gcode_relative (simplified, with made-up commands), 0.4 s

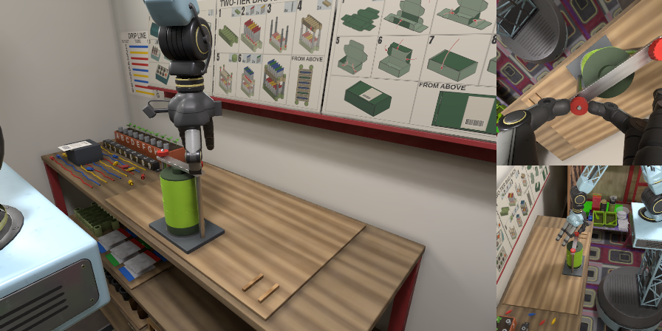R 509 142 997, 0 0 -100, 68 73 0, 26, tips 0 -26 158, 30 125 157, 0 23 160, -30 122 159. Base. Camera 81 -400 1275, 69 62 -38, 66 -75 -2

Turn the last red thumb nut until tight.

G91 G1 X0.2 Y0.1 Z-0.3 A0.0 B0.0 C-32.4 S6.3
M100 (thumb) 0.0 12.3 -4.8
M100 (index) 0.0 -6.4 5.3
M100 (middle) 0.0 -14.4 -9.3
M100 (ring) 0.0 -11.9 9.7
